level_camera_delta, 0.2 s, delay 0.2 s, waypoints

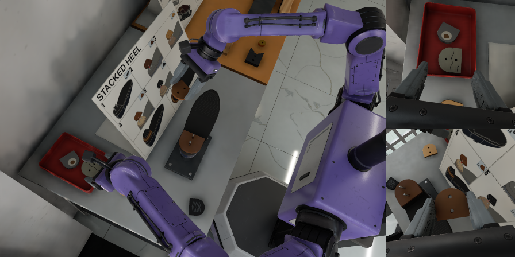R 60 713 466, -42 84 -35, -65 0 76, 55. L -162 860 264, -50 81 31, 53 0 85, 76. Base. Camera 940, 11 90 43, 99 -13 0

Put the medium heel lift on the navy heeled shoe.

R500499500500500500490 L584510461492518489500 B501500500
